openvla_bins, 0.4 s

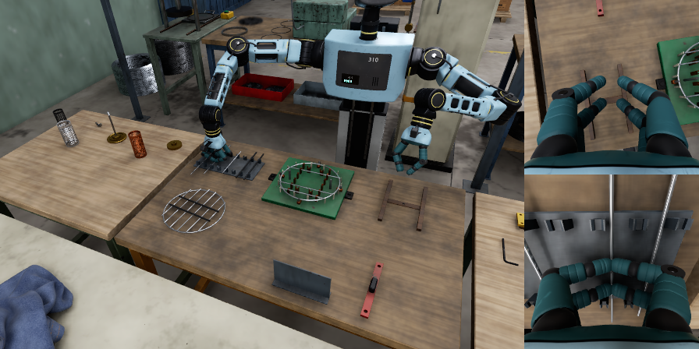R -185 -55 1509, 6 79 61, -91 -21 36, 0, tips 19 -5 108, 19 6 108, -19 6 107, -19 -6 108. L 450 -18 1131, -25 95 19, -82 -31 47, 14, tips 19 15 131, 19 -15 131, -19 -15 131, -19 15 131. Base. Camera 871, -6 -79 -61

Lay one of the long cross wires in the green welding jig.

127 118 120 127 127 127 0 128 128 128 128 128 128 128 128 128 128 128 128 128 128 128 128 128 128 32 128 128 128 128 128 128 128 128 128 128 128 128 128 128 128
